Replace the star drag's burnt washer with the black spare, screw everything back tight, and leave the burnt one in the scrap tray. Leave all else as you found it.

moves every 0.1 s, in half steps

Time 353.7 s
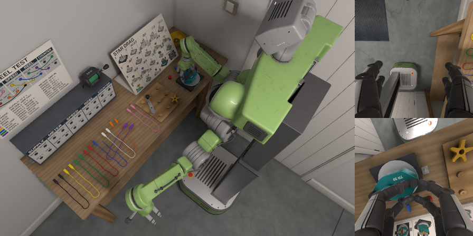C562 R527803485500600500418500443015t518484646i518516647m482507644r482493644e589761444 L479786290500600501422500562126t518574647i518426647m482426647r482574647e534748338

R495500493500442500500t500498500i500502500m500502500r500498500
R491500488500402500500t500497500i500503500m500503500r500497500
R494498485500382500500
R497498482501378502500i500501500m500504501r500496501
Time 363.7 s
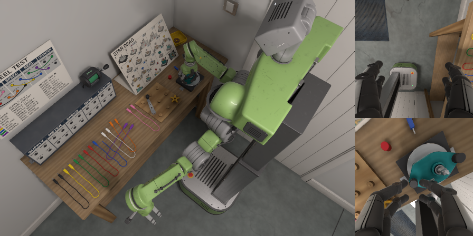C562 R531803477500600499592501538023t518480647i518519647m482519646r482481647e597753438 L479786290500600501422500562126t518574647i518426647m482426647r482574647e534748338

R515500512502384499500t500505500r500505500
R510498509502422499500t500505500i500494500m500495500r500505500
R506498504500462500500t500501500i500499499m500495500r500504500
Rt500503499i500494498m500497499r500504499
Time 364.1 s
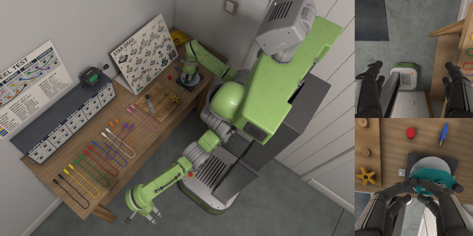C562 R534803479500600500546500589015t518485647i518516648m482514646r482487647e598751438 L479786290500600501422500562126t518574647i518426647m482426647r482574647e534748338

Rt500510495i500485493m500489495r500512494
R502500499500500500500t500516493i500476489m500482491r500519490
Rt500518492i500474487m500481490r500520489
Ri500474487r500515492
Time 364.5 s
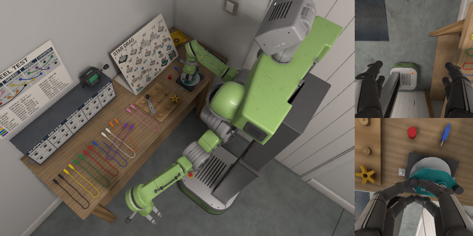C562 R534804479500600500545500589012t518486646i518514646m482506643r482495643e598751438 L479786290500600501422500562126t518574647i518426647m482426647r482574647e534748338

R502498499501506502500
R501498497501518502500
R495498493500558500500
R492498490500598500500
